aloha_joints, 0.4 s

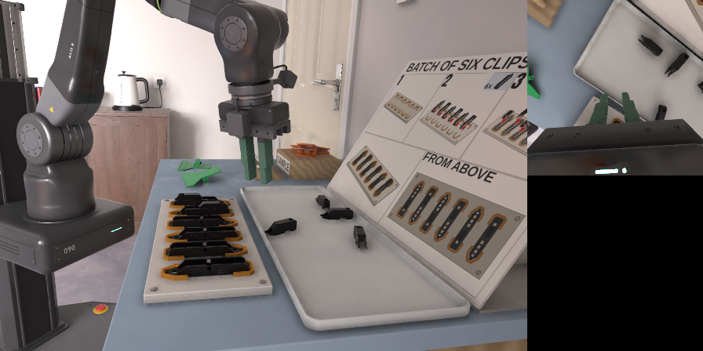R joints -1 34 74 11 70 -80, 594 -14 63, 4 18 -98, 98 -22 0, 24. Torso joints 289. Camera 867 -558 214, -42 87 -24, 89 44 4
[-0.020, 0.595, 1.290, 0.190, 1.219, -1.396, 0.21, 0.289]

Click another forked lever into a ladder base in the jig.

[-0.152, 0.756, 1.044, 0.059, 1.349, -1.782, 0.21, 0.289]
